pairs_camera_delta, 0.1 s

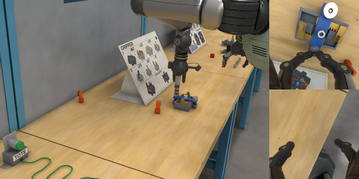R 519 -129 1644, -4 71 70, 100 2 4, 89, tips 0 -54 146, 23 103 129, 0 53 147, -23 102 129. L 199 1 1481, -6 92 38, -21 36 -91, 5, tips 0 13 145, 23 -101 130, 0 -10 145, -23 -101 130. Base. Camera 619, 4 -93 -37

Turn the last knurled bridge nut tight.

R: position x=+0 y=-1 z=+1 grip=+1 thumb thumb_x=+0 thumb_y=+0 thumb_z=+0 index index_x=+0 index_y=-1 index_z=+0 middle middle_x=+0 middle_y=+0 middle_z=+0 ring ring_x=+0 ring_y=+0 ring_z=+0 | L: position x=+0 y=+6 z=+1 rotation rx=-2.1 ry=+26.9 rz=+10.7 grip=-1 thumb thumb_x=+0 thumb_y=-2 thumb_z=+0 index index_x=+0 index_y=-2 index_z=-2 middle middle_x=+0 middle_y=-2 middle_z=+1 ring ring_x=+0 ring_y=-2 ring_z=-2 | base forward=+0 left=+0 turn_left=+0.0
